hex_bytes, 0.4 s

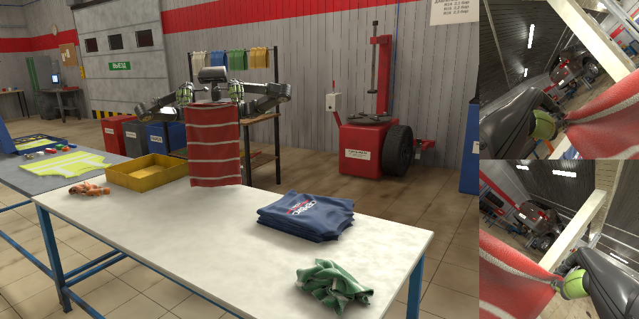R -297 244 1877, -3 68 -73, -2 -73 -68, 0, tips 17 38 124, 21 53 126, 9 52 127, -13 47 121, -27 49 109. L -45 245 1872, 7 69 -72, -5 72 69, 0, tips 16 -38 124, 20 -54 126, 7 -53 127, -13 -47 122, -28 -49 109. Base. Camera 729, -2 29 96, 100 6 0

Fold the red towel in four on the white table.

80F76F9E8838803806FFF80080080080080080080080080080080080080080080081989A9F07AA80B7F3FFF800800800800800800800800800800800800800800800800800800
